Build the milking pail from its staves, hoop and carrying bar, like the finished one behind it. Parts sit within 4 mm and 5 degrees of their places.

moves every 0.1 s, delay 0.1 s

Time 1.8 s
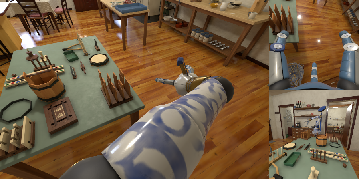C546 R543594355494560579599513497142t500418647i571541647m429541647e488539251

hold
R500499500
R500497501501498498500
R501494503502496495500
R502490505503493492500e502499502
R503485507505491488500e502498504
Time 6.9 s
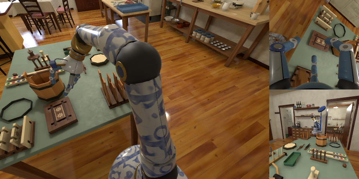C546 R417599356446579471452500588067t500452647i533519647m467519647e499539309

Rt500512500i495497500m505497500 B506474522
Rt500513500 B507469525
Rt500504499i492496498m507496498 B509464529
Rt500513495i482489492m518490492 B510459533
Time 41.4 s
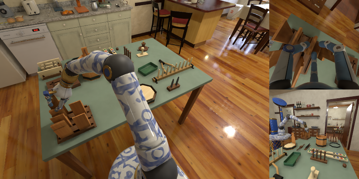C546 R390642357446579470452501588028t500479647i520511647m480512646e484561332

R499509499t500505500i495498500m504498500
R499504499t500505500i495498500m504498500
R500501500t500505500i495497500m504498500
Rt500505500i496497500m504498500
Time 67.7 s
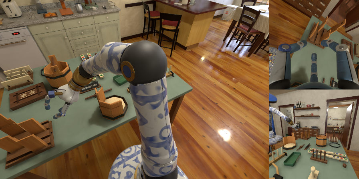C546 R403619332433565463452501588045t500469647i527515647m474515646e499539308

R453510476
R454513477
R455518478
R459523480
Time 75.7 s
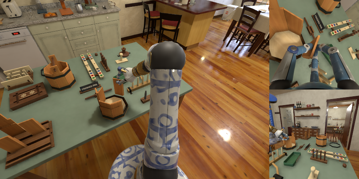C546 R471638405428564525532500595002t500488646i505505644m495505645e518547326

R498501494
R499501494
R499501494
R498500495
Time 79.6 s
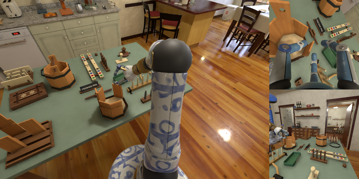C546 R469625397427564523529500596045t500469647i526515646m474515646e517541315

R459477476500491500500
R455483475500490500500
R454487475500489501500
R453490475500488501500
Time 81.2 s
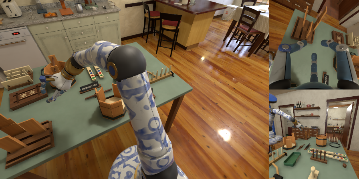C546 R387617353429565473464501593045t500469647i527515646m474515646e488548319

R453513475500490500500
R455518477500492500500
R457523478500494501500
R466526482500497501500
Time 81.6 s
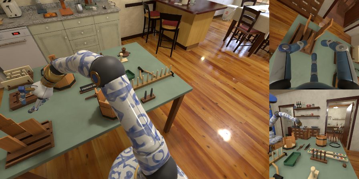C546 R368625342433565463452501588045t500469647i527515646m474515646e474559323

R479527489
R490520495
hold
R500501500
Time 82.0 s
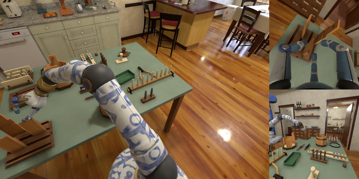C546 R362634339433564463452501588045t500469647i527515646m474515646e469564324

hold
hold
R499503500t500505500i496498500m504498500
R498508499500499500500
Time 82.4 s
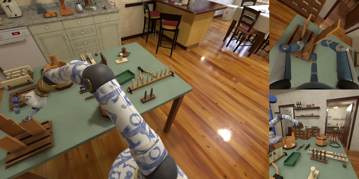C546 R362634339433564463452501588043t500470647i526515647m475515646e469564325

R497513498t500505500i496498500
R497518497t500505500i496498500m504498500
R496520497t500505500i496498500m503498500
R496519498t500505500i496498500m503498500
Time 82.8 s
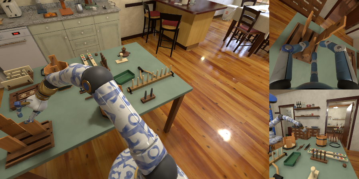C546 R360641338433564462451501587032t500477647i521512647m479512646e467568326

R497515498t500505500i496498500m504498500
R498510499t500505500i496498500m504498500
R499506499t500505500i496497500m504498500
Rt500505500i496497500m504497500
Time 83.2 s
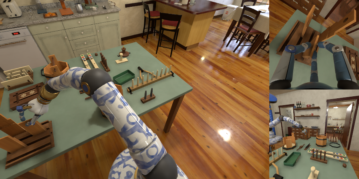C546 R359646338433564462451501587021t500483647i517510647m483510646e466571327

Rt500505500i496497500m504497500
Rt500505500i495498500m504497500
Rt500500499i499500500m504497500
Rt500499500m504497500
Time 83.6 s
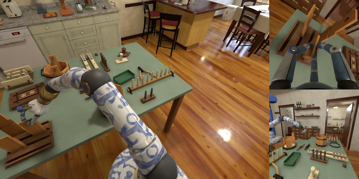C546 R359646338433564462451501587014t500487647i513508647m487508647e466571327

Rt500502499i499498499m501499499
Rt500515493i484490491m514492491
Rt500526485i472483479m526485480
Rt500531479i467480471m531480472
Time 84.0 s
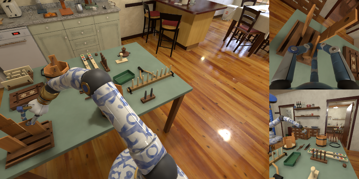C546 R359646338433564462451501587004t500488646i506507644m494507644e466571327

R500499500i474480475m525480476
R500493500t500529480i473480474m527481474
R500485500
R500474500
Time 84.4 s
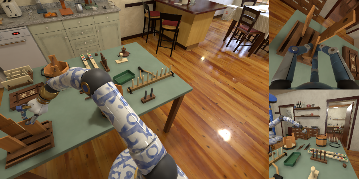C546 R359643338433564462451501587003t500489646i505507644m495507644e466569326

R500464500
R500455500
R502448501
R507448507
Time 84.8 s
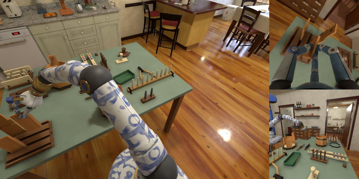C546 R359625338433564462451501587003t500489646i505507644m495507644e469562322

R514452514
R523460523499501501500
R530468530
R536477535500501500500
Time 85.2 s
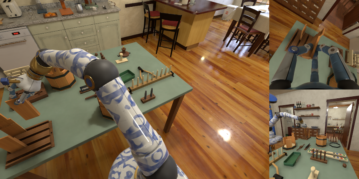C546 R368607347432564463452501588003t500489646i505507644m495507644e476557322

R538486538
R540493539
R541498539
R541501538500501500500
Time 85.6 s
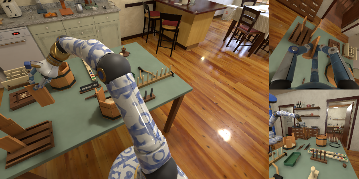C546 R385603363432564464453500588003t500489646i505507644m495507644e484556327

R541504538
R541506538
R541509538500501500500
R541511536
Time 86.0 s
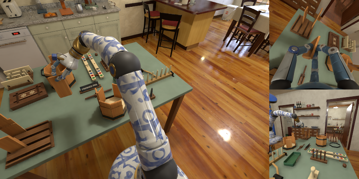C546 R401605377432564465454500589003t500489646i505507644m495507644e489558332

R541513535
R541515535
R541517535500501500500
R542518533
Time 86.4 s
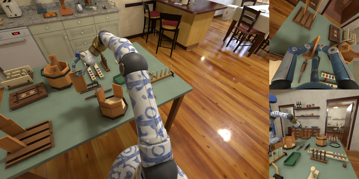C546 R421612394431564466455500589003t500489646i505507644m495507644e497566342

R542520532500501500500
R541524530
R541527527
R539530519
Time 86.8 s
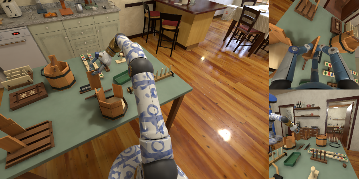C546 R439622407431564466456500590003t500489646i505507644m495507644e504577350

R534532510
R526530499
R516527490e508489495
R508518489
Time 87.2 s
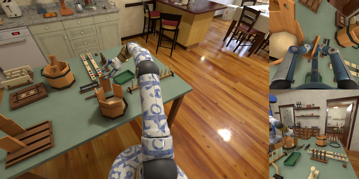C546 R450634408431564466456500590003t500489646i505507644m495507644e509579352

R503507494
hold
hold
hold
R500500499
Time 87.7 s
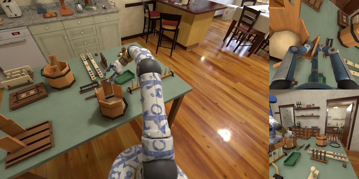C546 R451637406431564466456500590003t500489646i505507644m495507644e510576351

R501500497
R502500495500499499500
R503500495
R502501495501498499500
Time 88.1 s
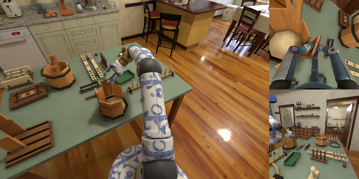C546 R452638405432565465455501589003t500489646i505507644m495507644e510575350

R502501495
R502500494
R503500494
R503499494
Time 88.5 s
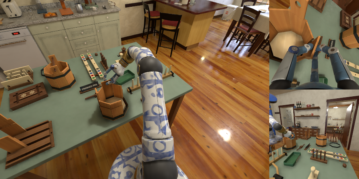C546 R453638402433565465454500589003t500489646i505507644m495507644e511572348

R502500495
R501502498
R501503500
R501504500
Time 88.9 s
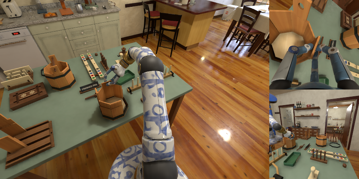C546 R454639401433565465454500589003t500489646i505507644m495507644e511571348

R500505500
R500505500
R500506500
R500506500
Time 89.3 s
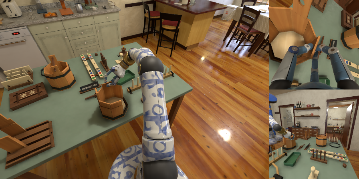C546 R454641401433565465454500589003t500489646i505507644m495507644e511572348

R500505500
R500505499
R500505499
R500505500
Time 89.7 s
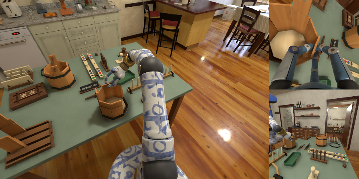C546 R454644401433565465454500589003t500489646i505507644m495507644e511573349

R500506500
R501506500
R501504500
R500502500
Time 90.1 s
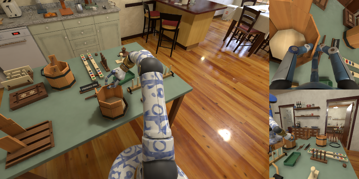C546 R454646401433565465454500589003t500489646i505507644m495507643e511574350

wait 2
R500501500t500519489i481486485m519487485
Rt500505498i495496497m505497497
R500500500t500499500i501500500m499500500
Rt500499500i501501500m499501500
Rt500499499i501501499m499501499
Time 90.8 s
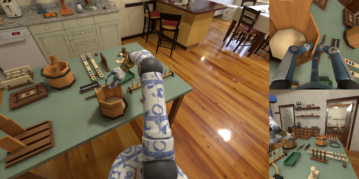C546 R454646401433565465454500589008t500486647i507508645m493508644e511574350

Rt500498499i501501499m498501499
Rt500493500i506502501m493502501
Rt500488500i511504502m489504502
Rt500491500i511503502m489503502
Rt500496500i509502501
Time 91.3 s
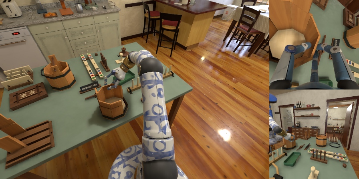C546 R454646401433565465454500589023t500477646i514511645m485511645e511574350

Ri505501501m496501501
R502492501t500496501i507503501m493503501
R505478503t500494501i507503501m493503501
R507467504500500499500t500495500
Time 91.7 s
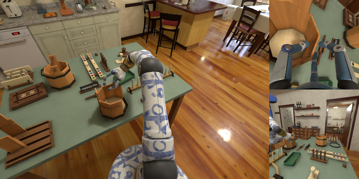C546 R454644402433565465454500589036t500473647i522513647m478513646e512573349

R505463503501500498500
R494469501502500495500
R478478499504499493500
R461489497505499490500
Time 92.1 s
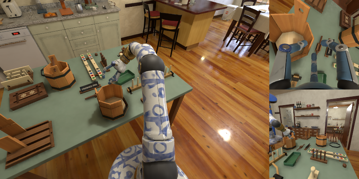C546 R454630403436570467454501589045t500470647i527515647m474515647e508568345

R450499494506500488500
R450504494506500490500
R458506494504500493500
R473505497502500496500
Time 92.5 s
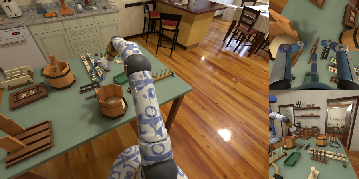C546 R434630401448581472453500588045t500470647i527515647m474515647e495568343

R488502499
hold
hold
hold
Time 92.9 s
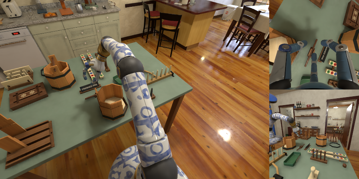C546 R429631400450582473453501588045t500470647i527515647m474515647e492569343

hold
hold
B500501500
B501506500
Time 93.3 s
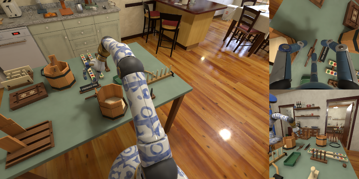C546 R429631400450582473453501589045t500470647i527515647m474515647e493569343

B503514500
B506525500
B508536500
B509544500
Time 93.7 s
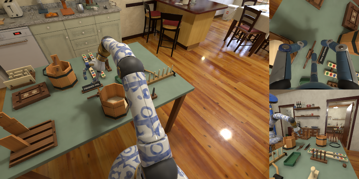C546 R429631400450582473454500589045t500470647i527515647m474515647e492569343

R499500499 B510551501
B512556501
B513560500
B513562500
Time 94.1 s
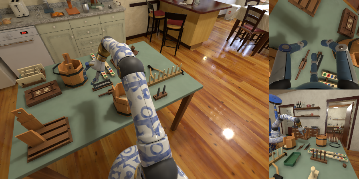C546 R429631400450582473453500589045t500470647i527515647m474515647e489569342

B513561500
B513559500
B512555500
B510549501
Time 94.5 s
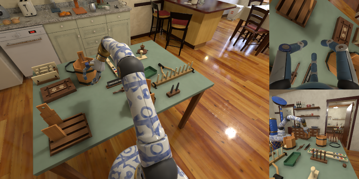C546 R429631400450582473453501589045t500470647i527515647m474515647e490569342

B508541501
B507532500
B505522500
B503511500
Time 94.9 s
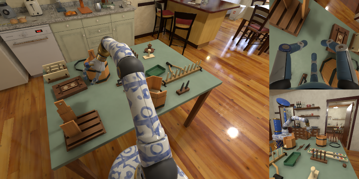C546 R430631400450582473453501589045t500470647i527515647m474515647e492569343

hold
hold
hold
hold
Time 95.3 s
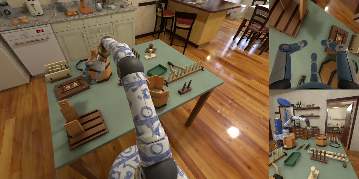C546 R429631400450582473454501589045t500470647i527515647m474515647e493569343

R493494489501500499500
R486488477502500496500
R478483465505500490500
R474482460508499485500
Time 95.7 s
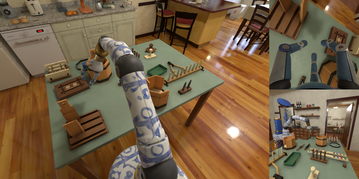C546 R426628394453585475454501589045t500470647i527515647m474515647e489561335

R472481457510499482500
R471481456510499481500
R471482456510499481500
R471485456510499481500
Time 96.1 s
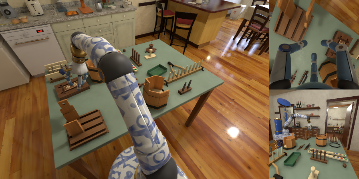C546 R414620376477597488453500588045t500470647i527515647m474515647e478553319

R472491458509500483500
R475497462507500487500
R484506474504500493500
R492512487501500497500
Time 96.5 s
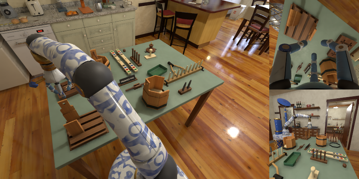C546 R403617359498600500453500588045t500470647i527515647m474515647e469554310

R498509496
hold
hold
R500500500
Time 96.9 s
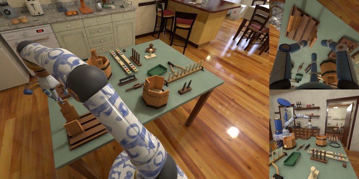C546 R402620357500600500453500588045t500470647i527515647m474515647e468554309

hold
hold
R501506500500499500500t500505500i495497500m505498500
R501513500
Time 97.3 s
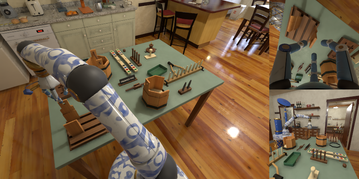C546 R402620357500600500453500588045t500470647i527515647m474515647e468555309

R501519500t500505500i495497500m505497500
R500522499t500505500i494497500m505497500
R500522500t500505500i495497500m505497500
R500520500t500505500i494497500m505497500
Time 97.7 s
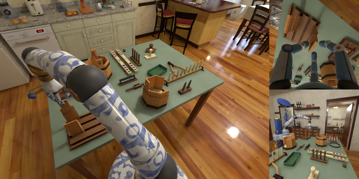C546 R402629357500600500452500588030t500477647i520511647m480512647e467555310

R501515500t500505500i494497500m505497500
R500510500t500505500i494497500m505497500
R500505500t500505500i494497499m505497500
Rt500505500i494497499m505497500
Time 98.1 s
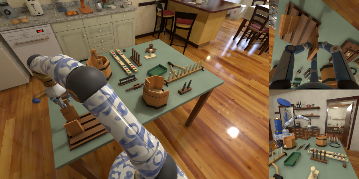C546 R402635357500600500452500588017t500483647i513508647m486508647e466556310

Rt500505500i495497500m505497500
Rt500499500i500499500m505497500
Rt500499499m506496499
Rm506496499
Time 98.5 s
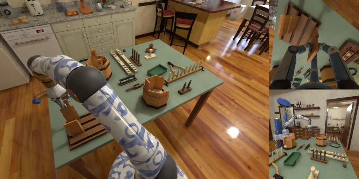C546 R402635357500600500452500588010t500484647i510506647m490506648e466556310

Rt500507497i492495496m508495495
Rt500519491i478487486m519488485
Rt500529483i469482474m528482473
Rt500531480i468481469m530480469
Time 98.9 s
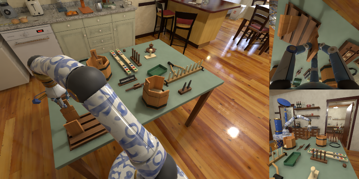C546 R402635357500600500452500588003t500486646i506504645m495504646e466556310

R500498500t500529481m531481469
R500490500
R501481500i469481470
R502471500500500501500
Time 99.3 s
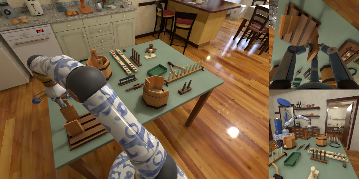C546 R402633357500600500452500588002t500487646i506505645m496505645e467555310

R504464501500499501500
R513460505501498501500
R524460509503497503500
R535462513504495504500
